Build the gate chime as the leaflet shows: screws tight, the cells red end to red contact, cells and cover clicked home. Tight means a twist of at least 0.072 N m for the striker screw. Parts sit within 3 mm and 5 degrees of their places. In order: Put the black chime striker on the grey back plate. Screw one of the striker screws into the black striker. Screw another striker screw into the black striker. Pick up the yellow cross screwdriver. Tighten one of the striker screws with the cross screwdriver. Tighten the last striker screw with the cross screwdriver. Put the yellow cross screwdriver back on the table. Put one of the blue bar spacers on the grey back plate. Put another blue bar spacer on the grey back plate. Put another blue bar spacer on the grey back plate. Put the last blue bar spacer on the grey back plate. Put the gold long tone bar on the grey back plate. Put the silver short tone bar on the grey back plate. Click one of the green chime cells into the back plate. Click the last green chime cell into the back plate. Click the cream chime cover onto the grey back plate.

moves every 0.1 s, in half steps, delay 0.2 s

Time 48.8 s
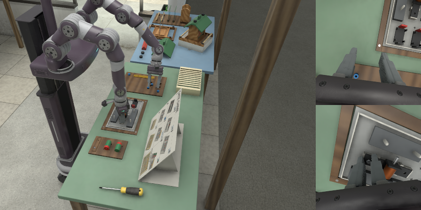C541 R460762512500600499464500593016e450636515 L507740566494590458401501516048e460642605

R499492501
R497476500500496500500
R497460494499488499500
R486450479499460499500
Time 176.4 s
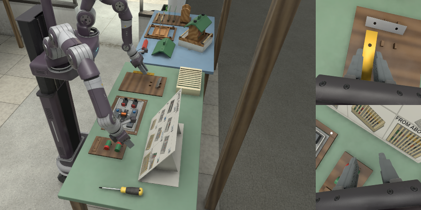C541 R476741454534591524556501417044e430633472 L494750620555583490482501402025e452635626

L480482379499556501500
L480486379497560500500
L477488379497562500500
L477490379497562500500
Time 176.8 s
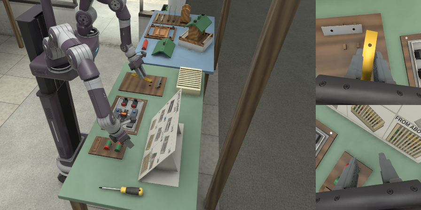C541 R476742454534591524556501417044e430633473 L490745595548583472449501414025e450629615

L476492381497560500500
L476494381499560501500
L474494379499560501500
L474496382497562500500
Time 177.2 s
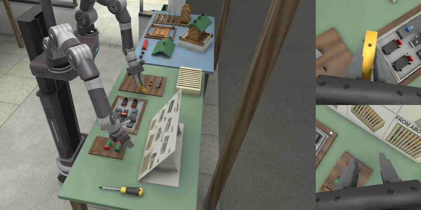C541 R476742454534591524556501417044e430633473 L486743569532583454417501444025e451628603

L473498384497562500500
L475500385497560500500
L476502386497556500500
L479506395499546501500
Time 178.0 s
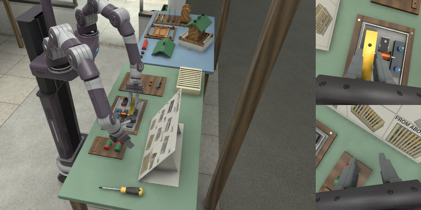C541 R476742454534591524556501417044e430633473 L476745521491583445401499515025e457635576

L497528489
L500518500
L500510503
hold
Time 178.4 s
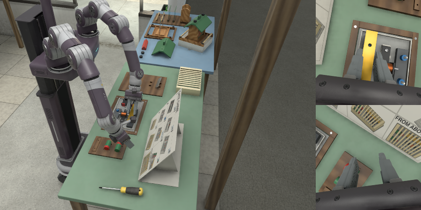C541 R476742454534591524556501417044e430633473 L475752515490583445402500518025e456643571

hold
hold
L494502503499502499500
L494504503
L497508503
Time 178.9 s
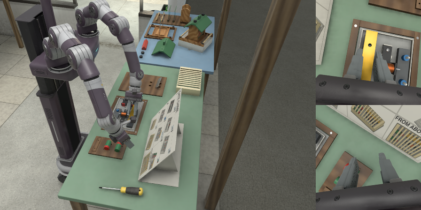C541 R476742454534591524556501417044e430633473 L476753515490583445402500518025e457644571

L497508503
L497510503
L497512503
L497510503
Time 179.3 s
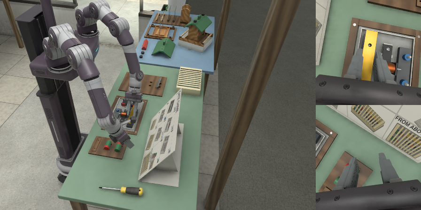C541 R476742454534591524556501417044e430633473 L475755515490583445402500518025e457646571

L497504503
L499500501
hold
hold
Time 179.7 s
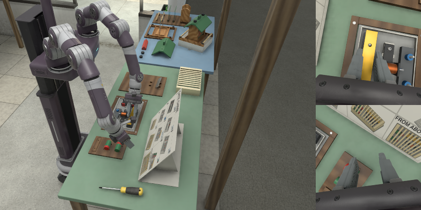C541 R476742454534591524556501417044e430633473 L475757515490583445402501518025e457648571

hold
L497498503500500500510
L497498503500500500508
hold
hold
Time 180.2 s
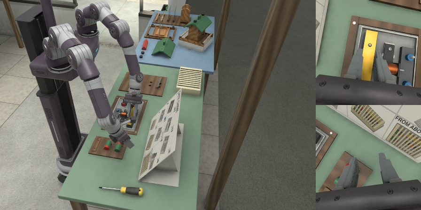C541 R476742454534591524556501417044e430633473 L475757515490583445402501518033e457649571

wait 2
L500494503
L499488504
L497472503
L499456504501504496500
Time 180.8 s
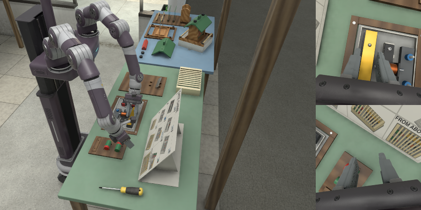C541 R476742454534591524556501417044e430633473 L475757515490583445402500518033e457648571

L505436521505520486500
L513424539510538474500
L520434556516560461500
L523454564522578449500
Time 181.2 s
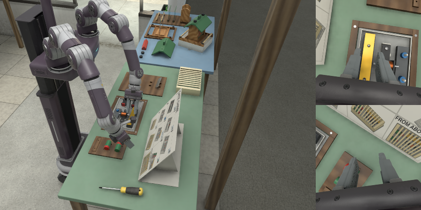C541 R476742454534591524556501417044e430633473 L476748517491584447403505524033e456639572

L524472563521588447500
L526482558521590447500
L523488556523590448500
L522490553523592448500
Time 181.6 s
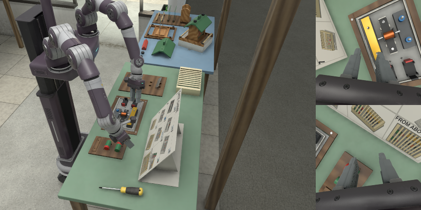C541 R476741454534591524556501417044e430633473 L481738529498592461434527570033e454626576

L524492551523592448500
L522492553523592448500
L522492553523590448500
L524492551523588448500
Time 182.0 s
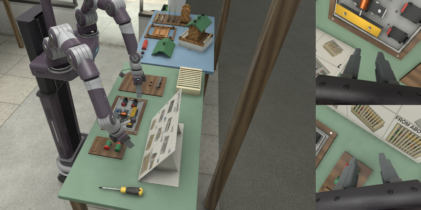C541 R476742454534591524556501417044e430633473 L486736539513596473502527596033e451621579

L524494548523584451500
L521494546523578454500
L521496546523572454500
L521496546525572455500
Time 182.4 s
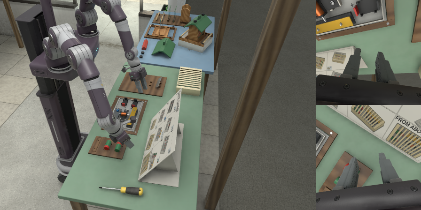C541 R476741454534591524556501417044e430633473 L492734549532591474565498576033e444622587

L524494548529578450500
L524494551531582447500
L524494551534582445500
L524494551537582444500e520514540
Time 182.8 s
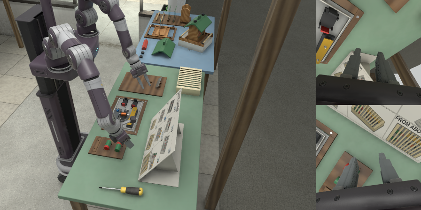C541 R476742454534591524556501417044e430633473 L497733558547583468588460527033e442624595

L524494554537582444500e529512542
L524496554538584446500e535514551
L521500554541584446500e531518555
Re501502499 L521500554541584446500e523520558
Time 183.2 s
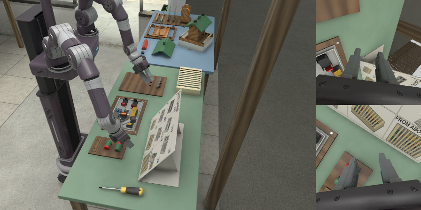C541 R476741454534591524556501417044e430633472 L502732569555571457561430463033e446627604

Re503500497 L518500554541584448500e521520560
L518502554540586450500
L517504556540586453500
L517508556537586456500
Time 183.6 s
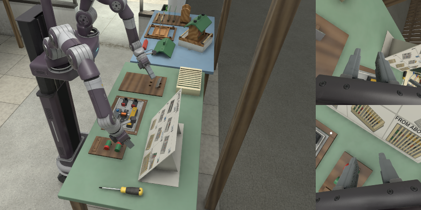C541 R476742454534591524556501417044e430633472 L507732581551565444496437423033e452630616

L514510556535588461500
L511512556534590466500
L511514556530590470500
L511520559526588475500
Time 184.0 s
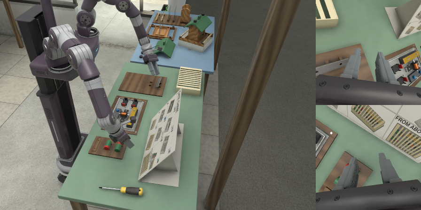C541 R476742454534591524556501417044e430633472 L511734592533568435431471434033e458634627

L513530563522582479500
L514540562516572485500
L511552545512552492500
L504560522507534495500
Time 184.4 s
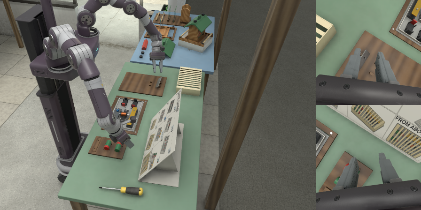C541 R476741454534591524556501417044e430633472 L514738605505577436401497487033e467642634

L499552501503518497500
L495536490501508499500
R497498500 L494518489
L495508493501500499500
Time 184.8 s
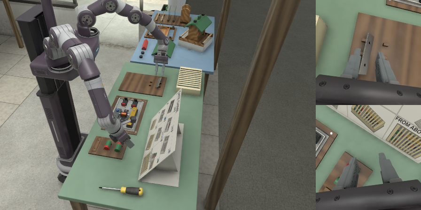C541 R476741454534591524556501417044e430633472 L516750611491580441401501516033e472656635

hold
L499498499500500500500
L500498500
hold
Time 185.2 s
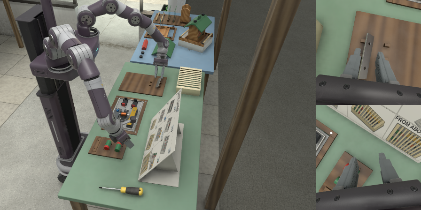C541 R476741454534591524556501417044e430633472 L516753609490581442402501518033e473658634

hold
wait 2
L496504496
L495512490
L495522485
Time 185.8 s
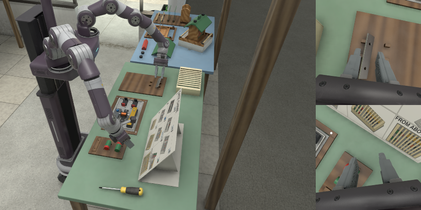C541 R476741454534591524556501417044e430633472 L516753609490581442402501518033e473658634

L495526482
L493526481
L494522483
L495516487
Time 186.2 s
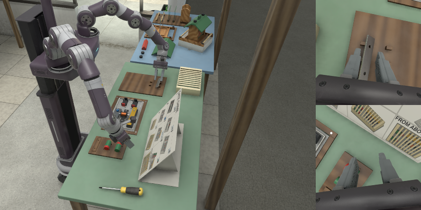C541 R476741454534591524556501417044e430633472 L515757606490581442402501518033e473662632

L497512492
L493506496
L489502501
L485500502
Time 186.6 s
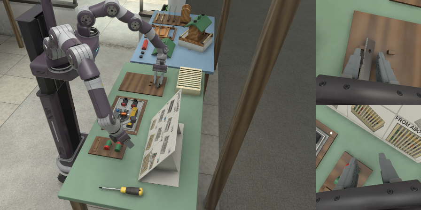C541 R476741454534591524556501417044e430633472 L515762603490581442402501518033e473665631

L480498504
L479496505
L479498505
L483498504
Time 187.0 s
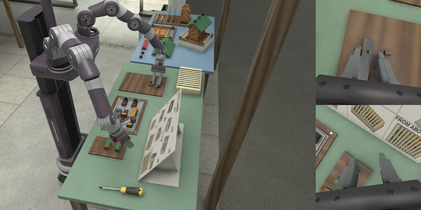C541 R476741454534591524556501417044e430633472 L512762603490581442402501518033e472664631

L489498503
hold
L496500502
L500500500
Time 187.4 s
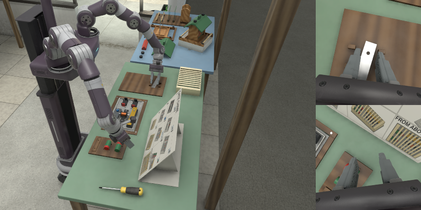C541 R476741454534591524556501417044e430633472 L509762604490581442402501518033e471662631

L503500500
L506500500
L508500500
L508498500
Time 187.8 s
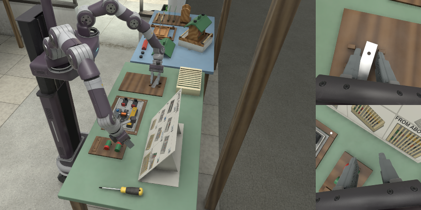C541 R476741454534591524556501417044e430633472 L509762604490581442402501518033e471662631

L506498500
hold
hold
hold
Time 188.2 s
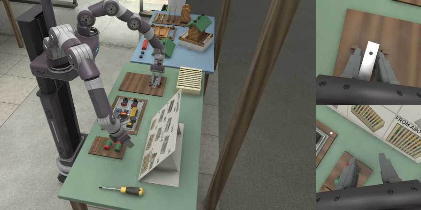C541 R476741454534591524556501417044e430633472 L511762603490581442402501518033e472663631

L499498501500500500484
hold
hold
hold
